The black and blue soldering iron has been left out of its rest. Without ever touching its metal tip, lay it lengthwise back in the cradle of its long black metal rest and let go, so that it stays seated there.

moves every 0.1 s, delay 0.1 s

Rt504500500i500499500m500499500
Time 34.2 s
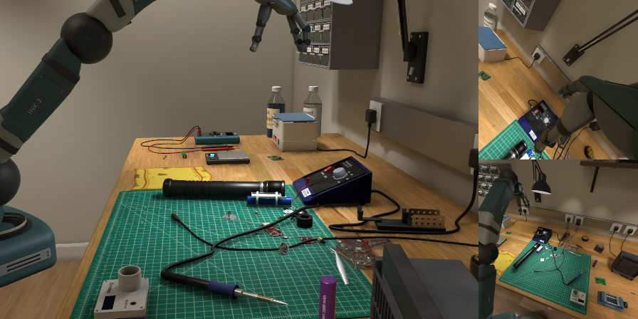C514 R523503527500600500595500530096t515488623i521606624m504606625e425499491

Rt521512500i500498500m500484500
Rt521522502i501484504m500477501
Rt516539501i502477503m499482502
Rt508540498i502477503m500478497
Rt505538494i500477500m500479495
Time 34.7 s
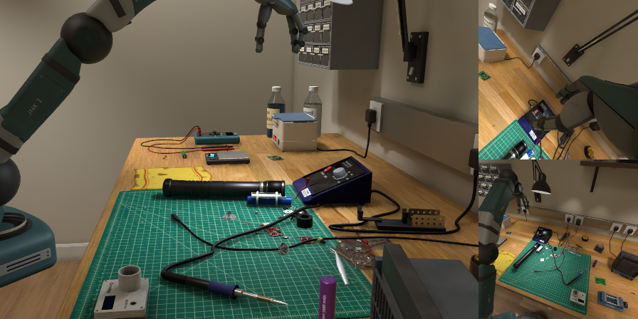C514 R523503527500600500595500530055t536516626i523587628m504585627e425499491

Rt505526493i499478497m501479494
Rt506515495i498478496m501481492
Rt506506497i498480495m501482491
Rt507502498i499485496m500484491
Rt507501498m500486493
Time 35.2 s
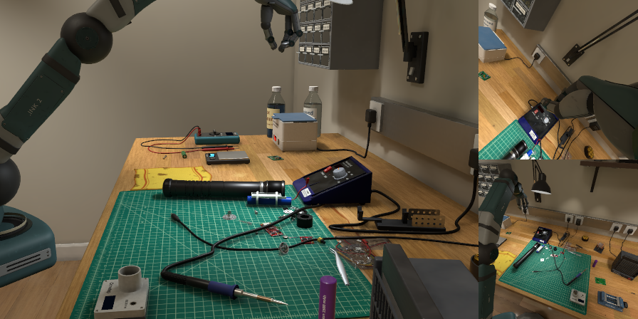C514 R523503527500600500595500530000t545548618i521554624m505553615e425499491

Rt507501497m501488493
Rt507501497i500498499m501492496
Rt506501497
R497501496t506500497
R493504490500501501500t505500498
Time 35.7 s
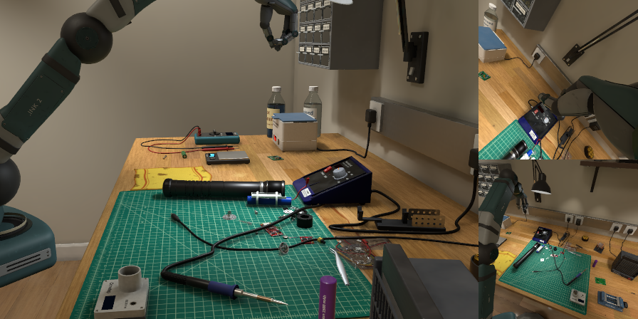C514 R523503527500600500595500530000t555550614i521547621m506539608e425499491

R486507480499503502500
R480511471499504504500
R474516461498505505500
R469520452498507506500
R467523446498508507500
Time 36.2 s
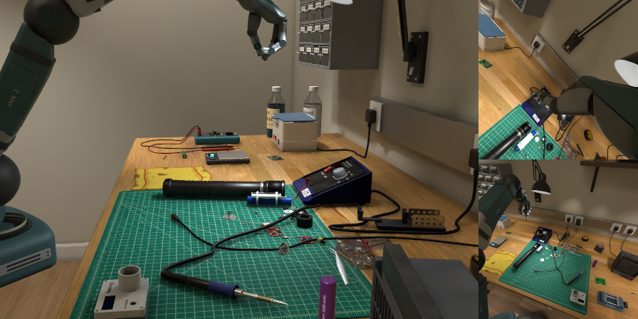C514 R513509514494600499597506524000t560550612i521547621m506538608e412490485

R467524443498509507500
R469526441498510508500
R472526439498512508500
R476527437499513508500
R480527436499514508500
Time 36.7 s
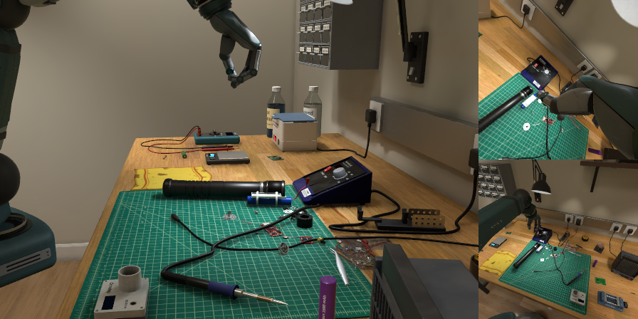C514 R498521488483599498598517508000t560550612i521547621m506538608e392483477

R485527434499514509500
R490527431500515508500
R494527430500515507500
R495526429501515507500
R496528429501514506500
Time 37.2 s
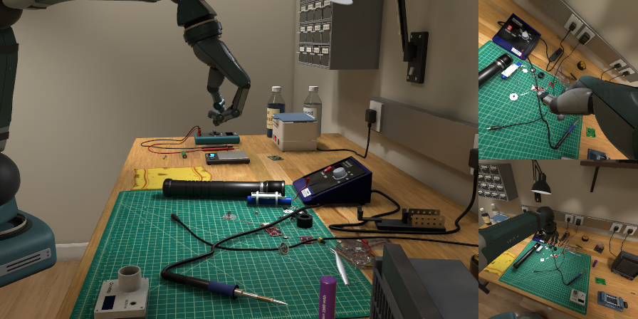C514 R490536454470595505593531481000t560550612i521547621m506538608e391483472

R496531430501514505500
R494535433501513505500
R493539436501512504500
R495543440501511503500
R496547445501510503500
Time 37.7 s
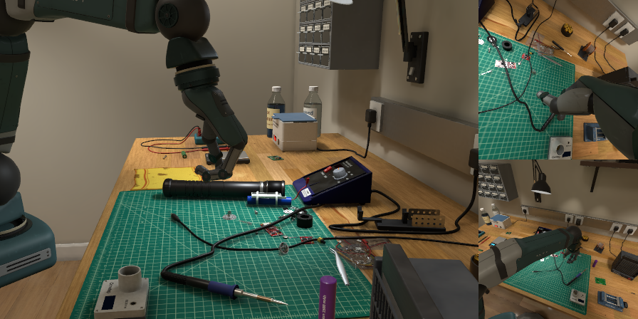C514 R487553422464592516583540461000t560550612i521547621m506538608e401486463

R499548453501508502500
R502545462500506501500
R503535473500504500500
R503525483
R502515490500501500500
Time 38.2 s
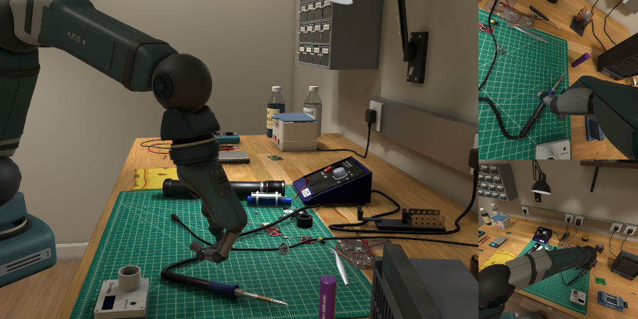C514 R487574403463590521577543453000t560550612i521547621m506538608e410492452

R501507496
hold
hold
hold
R500503501500501499500
R500508502
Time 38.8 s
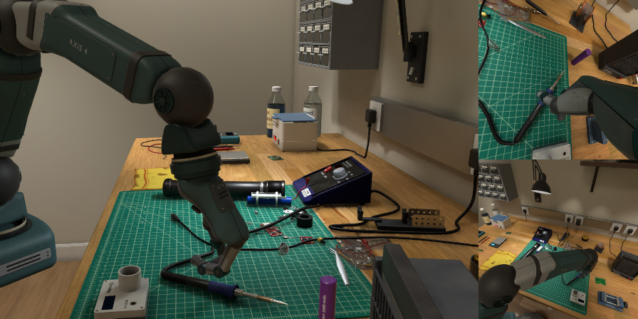C514 R487576401463590522577543452000t560550612i521547621m506538608e412494450

R500513502500501500500
R500517501
R500517500
R500514500
R501511501
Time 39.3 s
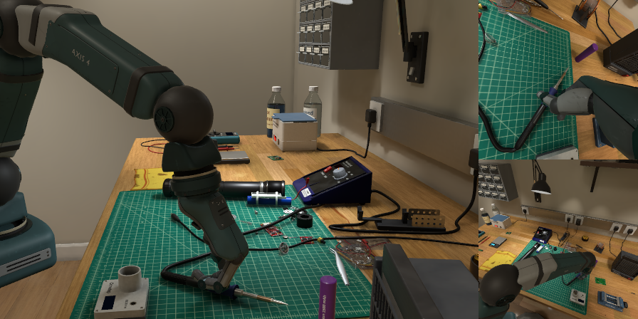C514 R487583402464590522576543451000t560550612i521547621m506538608e413495449

R501508502
R500505502
hold
R500500500
Ri499500500
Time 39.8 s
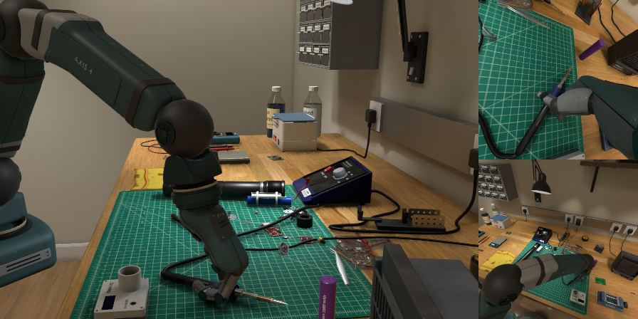C514 R487587403464591522576543451000t560550612i521547621m506538608e414495449

Rt488503503
Rt481503505
Rt482503504
Rt484502502i501500500
Rt481503501
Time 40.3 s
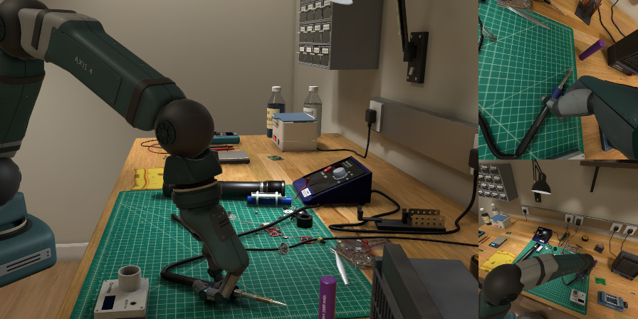C514 R488586403464591522576542451000t547551617i520547621m506538608e414495449

Rt475505499i502500500
Rt475506499
Rt475507499i502502501
Rt477508500i502503501
Rt477508501i502504502
